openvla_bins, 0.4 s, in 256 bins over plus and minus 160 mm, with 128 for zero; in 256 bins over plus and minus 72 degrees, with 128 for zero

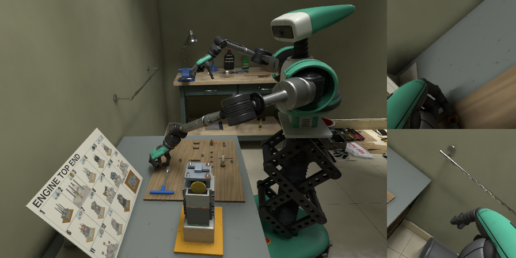R 54 -310 1351, 3 90 43, -100 2 5, 96, tips 15 -13 123, 23 104 125, 6 106 125, -10 40 66, -22 39 59. L -158 181 1075, 5 90 44, 100 -4 -4, 5, tips 18 -32 107, 18 -60 107, 7 -45 63, -9 -41 57, -21 -41 52. Base. Camera 646, -4 -90 -44

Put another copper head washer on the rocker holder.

128 128 128 128 128 128 255 128 128 128 128 128 128 128 128 128 128 128 128 128 128 128 127 109 118 128 128 128 0 128 128 128 128 128 128 128 128 128 128 127 127 128 127 127 128 128 128
